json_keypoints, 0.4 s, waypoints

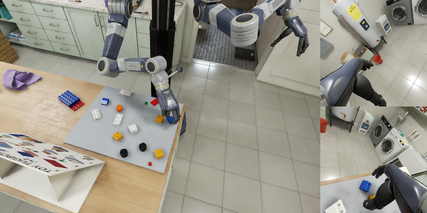R 504 54 58, 0 -1 -100, 86 51 0, 75, tips 15 1 124, 24 91 125, 6 91 125, -10 40 66, -21 40 59. L 242 591 260, 0 0 -100, -62 -78 0, 96, tips 15 12 123, 21 -106 124, 4 -106 125, -13 -107 122, -28 -104 102. Base. Camera 1008 10 702, -65 0 -76, -3 100 2
{"right": {"points": [504.7, 54.8, 178.2, 463.7, 29.7, 58.4, 545.2, 78.4, 58.0], "thumb": [15.0, 1.5, 124.3], "index": [23.9, 91.4, 125.3], "middle": [6.3, 91.4, 125.5], "ring": [-9.7, 40.3, 66.1], "little": [-21.0, 39.5, 59.1]}, "left": {"points": [241.6, 590.5, 379.9, 205.9, 545.4, 259.7, 278.1, 636.2, 260.2], "thumb": [15.1, 12.0, 123.1], "index": [21.1, -105.7, 124.2], "middle": [4.0, -106.2, 125.3], "ring": [-12.5, -106.9, 121.5], "little": [-28.1, -104.4, 102.2]}, "base": [0.0, 0.0, 0.000]}

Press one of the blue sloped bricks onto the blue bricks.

{"right": {"points": [507.1, 63.2, 172.6, 467.6, 37.8, 52.4, 548.0, 88.1, 52.7], "thumb": [15.0, 1.7, 124.3], "middle": [6.3, 91.3, 125.5], "ring": [-9.8, 39.8, 65.8], "little": [-20.7, 39.6, 59.2]}, "left": {"points": [241.2, 589.8, 380.2, 205.6, 544.8, 259.9, 277.8, 635.6, 260.5]}, "base": [0.0, -0.1, 0.000]}
